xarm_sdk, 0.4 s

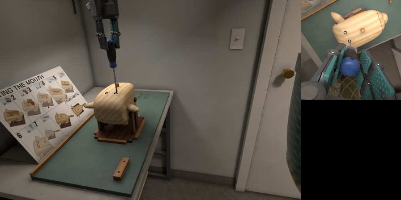R 716 -261 1228, -1 0 -100, -54 -84 1, 31. Base. Camera 293 341 1329, 37 -83 -42, -92 -39 -4
arm.set_servo_cartesian([715.7, -260.6, 1227.7, 179.5, 0.4, -32.4])
arm.set_gripper_position(234)
base.move(0.0, 0.0, 0.0)

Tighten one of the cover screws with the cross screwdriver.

arm.set_servo_cartesian([716.1, -254.5, 1227.5, 179.7, 0.8, 17.4])
arm.set_gripper_position(0)
base.move(-0.1, 0.0, 0.0)
